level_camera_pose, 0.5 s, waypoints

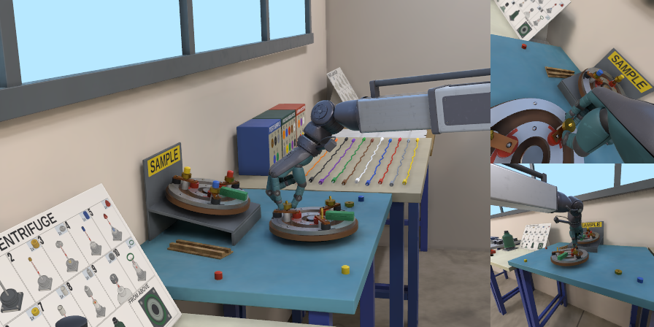R 81 445 1606, 1 100 -1, -100 1 -9, 16, tips 14 32 122, 24 64 123, 6 62 122, -8 28 67, -17 30 58. Base. Camera 1369, -1 21 98, 100 4 0
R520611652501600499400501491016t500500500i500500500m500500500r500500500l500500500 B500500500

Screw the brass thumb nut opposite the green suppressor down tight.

R520611651501600500439501580002t503517494i498490497m500494498r500501496l500501500 B499500500
